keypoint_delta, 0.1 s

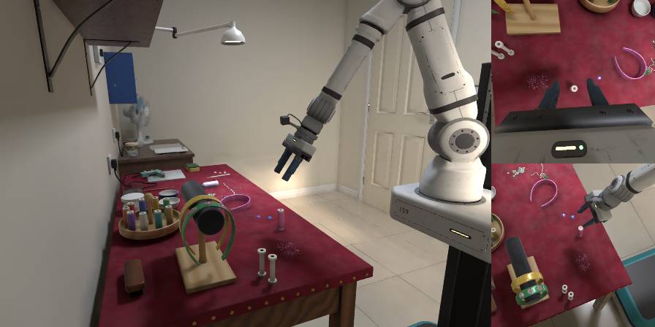R 110 234 887, -52 86 -1, -31 -17 94, 50. Camera 434, 0 22 98, 100 2 0

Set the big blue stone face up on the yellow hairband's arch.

R498538544501496504510508471
